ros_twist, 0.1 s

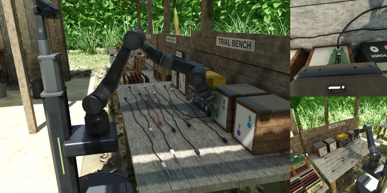R 668 -263 58, 42 1 -91, -1 100 0, 12. Base. Camera 152 -1291 512, 15 94 -30, 99 -17 -3

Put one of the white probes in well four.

twist: {linear: {x: 0.000, y: 0.000, z: 0.000}, angular: {x: 0.00, y: 0.00, z: 0.00}}
gripper: {position: 0.023}
cmd_vel: {linear: {x: 0.000, y: 0.000}, angular: {z: 0.00}}
